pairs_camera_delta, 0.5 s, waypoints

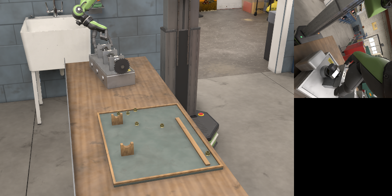R -247 -296 1940, 19 98 -5, 94 -16 31, 53, tips 14 3 125, 15 96 126, 6 46 63, -10 43 56. Base. Camera 1562, -1 -90 -43

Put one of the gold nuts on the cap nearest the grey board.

position x=+0 y=+0 z=+0 rotation rx=+0.0 ry=+0.1 rz=-0.1 grip=+8 thumb thumb_x=+0 thumb_y=-8 thumb_z=+0 index index_x=+0 index_y=+3 index_z=+0 middle middle_x=+0 middle_y=-2 middle_z=+7 ring ring_x=+0 ring_y=-3 ring_z=+7 | base forward=+0 left=+0 turn_left=+0.0
